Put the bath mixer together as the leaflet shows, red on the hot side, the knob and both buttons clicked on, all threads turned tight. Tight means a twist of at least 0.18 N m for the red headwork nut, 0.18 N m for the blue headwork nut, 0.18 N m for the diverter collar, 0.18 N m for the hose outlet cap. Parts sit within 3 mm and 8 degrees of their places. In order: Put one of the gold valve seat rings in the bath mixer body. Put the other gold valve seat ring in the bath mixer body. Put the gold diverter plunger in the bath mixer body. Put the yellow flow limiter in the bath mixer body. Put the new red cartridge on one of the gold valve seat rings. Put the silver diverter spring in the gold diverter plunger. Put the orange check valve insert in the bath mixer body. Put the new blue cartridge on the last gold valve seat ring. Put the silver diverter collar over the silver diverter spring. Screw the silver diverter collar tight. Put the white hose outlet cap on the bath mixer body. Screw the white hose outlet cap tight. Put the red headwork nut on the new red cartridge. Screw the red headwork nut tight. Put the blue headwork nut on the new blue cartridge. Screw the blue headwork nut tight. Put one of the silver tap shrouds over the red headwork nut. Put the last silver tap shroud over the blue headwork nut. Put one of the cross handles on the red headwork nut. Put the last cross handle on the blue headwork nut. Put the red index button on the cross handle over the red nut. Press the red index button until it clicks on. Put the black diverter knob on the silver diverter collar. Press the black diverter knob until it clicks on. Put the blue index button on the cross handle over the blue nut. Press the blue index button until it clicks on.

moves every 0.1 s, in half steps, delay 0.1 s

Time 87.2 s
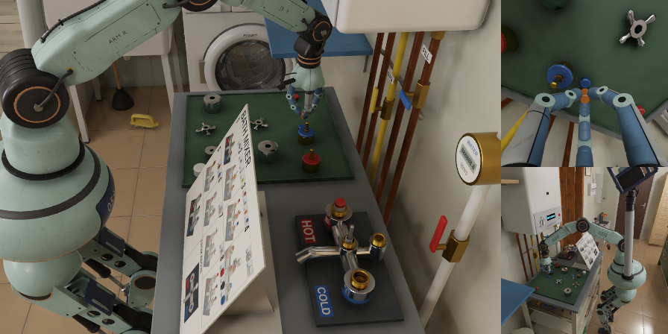C542 R535685518500600500496500600011t500487646i512507646m488507646e469579482

R461488401
R474490395
R484488392
R493488393
R498490392
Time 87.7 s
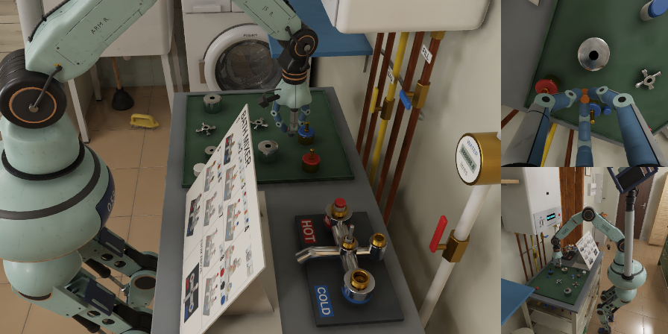C542 R525681492500600500496500600011t500487646i512507646m488507646e463563468

R505490392500502500500
R513488393500504500500
R519490394499512502500
R524490398499518502500
R529490397500522500500
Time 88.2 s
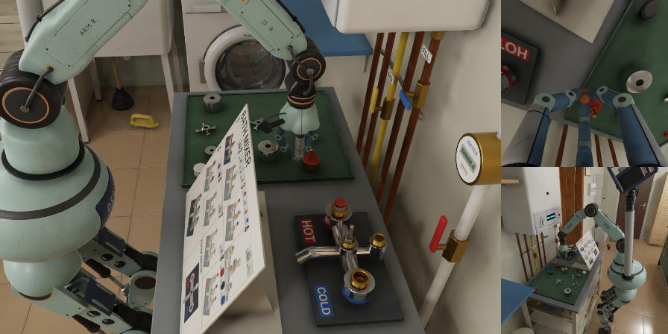C542 R527678463500600500501500600011t500487646i512507646m488507646e463559454

R534488397498526499500
R538482402497526501500
R543472406499526502500
R548464412500528500500
R550464416498526499500
